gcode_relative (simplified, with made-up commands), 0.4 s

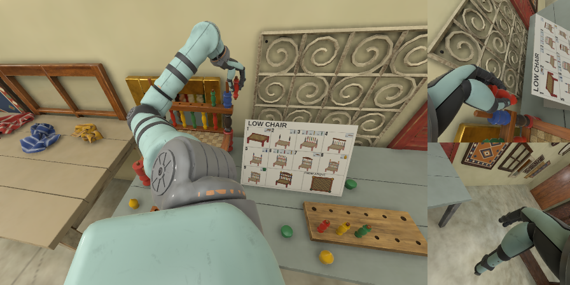R 534 -212 399, -1 0 -100, 100 0 -1, 81, tips 13 -10 103, 18 89 104, 3 90 105. L 191 664 411, 1 0 -100, -91 -41 -1, 13, tips 13 -28 105, 20 -53 105, 5 -53 105. Base. Head 81 43. Camera 41 84 712, 6 72 -69, 99 -15 -7

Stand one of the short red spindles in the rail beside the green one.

T2 G91 G1 X-60.6 Y65.0 Z31.4 A0.0 B0.1 C3.5 S0.0
